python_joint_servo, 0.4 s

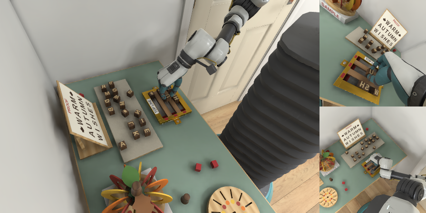R joints -32 31 118 1 -54 44, 297 -372 59, 0 0 -100, 94 -34 0, 6, tips 15 32 124, 16 61 125, 7 45 63, -10 43 55, -22 41 51. Torso joints 438. Base. Camera 707 -90 597, -50 -38 -78, -68 73 8
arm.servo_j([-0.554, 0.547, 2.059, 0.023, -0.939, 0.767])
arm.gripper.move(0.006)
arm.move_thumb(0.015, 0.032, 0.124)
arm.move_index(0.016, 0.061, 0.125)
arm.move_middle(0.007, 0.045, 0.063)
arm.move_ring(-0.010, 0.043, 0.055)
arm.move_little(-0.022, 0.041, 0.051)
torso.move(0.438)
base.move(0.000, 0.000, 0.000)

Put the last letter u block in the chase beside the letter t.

arm.servo_j([-0.554, 0.548, 2.056, 0.021, -0.938, 0.769])
arm.gripper.move(0.000)
arm.move_thumb(0.016, 0.043, 0.121)
arm.move_index(0.017, 0.051, 0.122)
arm.move_middle(0.006, 0.045, 0.063)
arm.move_ring(-0.010, 0.044, 0.055)
